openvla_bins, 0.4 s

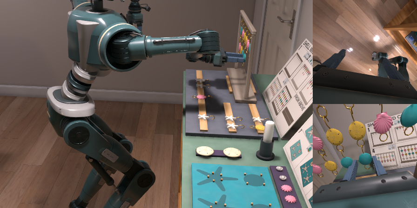R 369 -202 1829, 100 9 0, -4 42 -90, 44. L -116 -377 2258, -2 91 41, 42 38 -82, 110. Base. Camera 722, 2 -91 -41

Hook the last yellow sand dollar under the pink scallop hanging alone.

101 148 94 130 106 175 101 128 128 128 128 128 128 255 128 128 128
